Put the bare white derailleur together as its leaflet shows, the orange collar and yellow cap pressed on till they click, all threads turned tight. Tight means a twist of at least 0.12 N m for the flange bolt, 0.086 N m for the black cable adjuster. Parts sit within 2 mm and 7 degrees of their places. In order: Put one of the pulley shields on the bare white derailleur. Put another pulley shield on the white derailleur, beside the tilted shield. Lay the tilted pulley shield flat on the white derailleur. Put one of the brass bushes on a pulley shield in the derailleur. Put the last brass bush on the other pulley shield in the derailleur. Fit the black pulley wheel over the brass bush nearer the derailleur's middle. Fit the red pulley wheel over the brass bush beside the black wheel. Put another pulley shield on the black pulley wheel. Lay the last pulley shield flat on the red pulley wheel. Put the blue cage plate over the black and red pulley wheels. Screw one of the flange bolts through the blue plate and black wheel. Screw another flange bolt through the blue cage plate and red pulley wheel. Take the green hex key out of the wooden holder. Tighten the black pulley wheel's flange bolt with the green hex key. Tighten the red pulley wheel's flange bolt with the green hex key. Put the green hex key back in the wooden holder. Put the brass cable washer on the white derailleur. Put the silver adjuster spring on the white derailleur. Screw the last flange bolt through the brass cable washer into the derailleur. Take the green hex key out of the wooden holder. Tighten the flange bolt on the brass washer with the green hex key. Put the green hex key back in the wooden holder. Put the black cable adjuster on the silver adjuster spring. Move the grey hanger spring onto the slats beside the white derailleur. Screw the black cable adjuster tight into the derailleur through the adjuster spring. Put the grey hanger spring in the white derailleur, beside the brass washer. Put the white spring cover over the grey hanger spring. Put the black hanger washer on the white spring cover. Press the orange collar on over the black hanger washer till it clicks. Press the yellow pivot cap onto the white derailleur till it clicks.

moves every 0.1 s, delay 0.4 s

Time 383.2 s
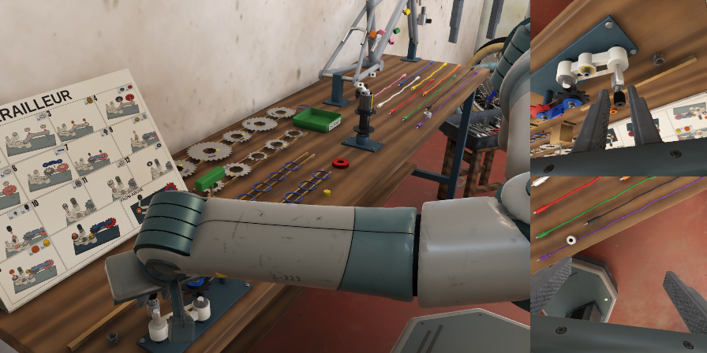C527 R652578624500600500593500537128e728547623 L459619393473581552411500454025e558553337

L500498500482495490500
L500499500482495490500
L500499500483495490500
L501499501483495489500
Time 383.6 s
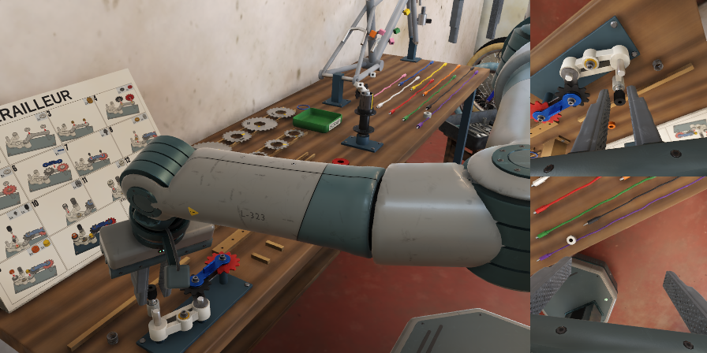C527 R651578624500600500593500537128e728547623 L459618393480591535414500449025e552550339

L501499501484495489500
L501499500488497492500
hold
L501499499
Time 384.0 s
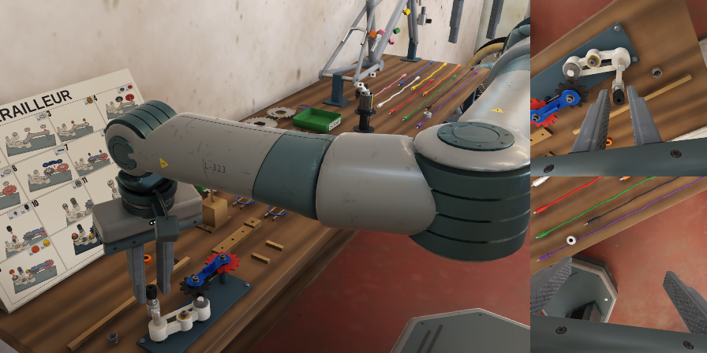C527 R651578624500600500593500537128e728547623 L458618393490598515417500445025e541548346

L501499500499500500500
hold
hold
L500500501
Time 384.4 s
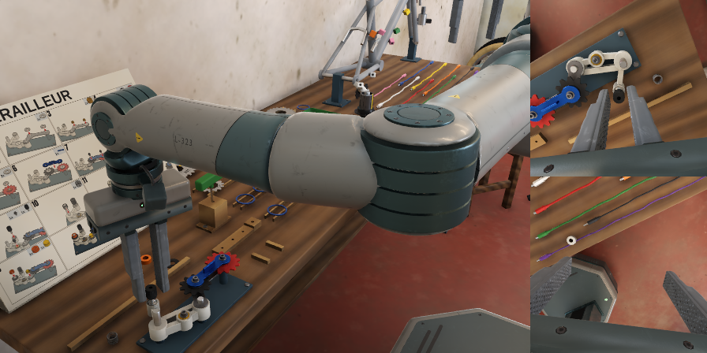C527 R651578624500600500593500537128e728547623 L458618394500600501419500441025e533546352

L500500501500500500475
hold
hold
hold
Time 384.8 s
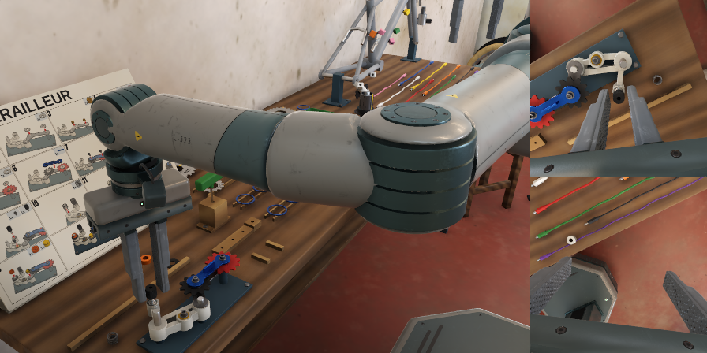C527 R652578624500600500593500537128e728547623 L458618394500600500419500441025e533546352

hold
L501500500
L501500500500504500500
L501500500500523500500
L501500500500545500500
L501500500500562500500
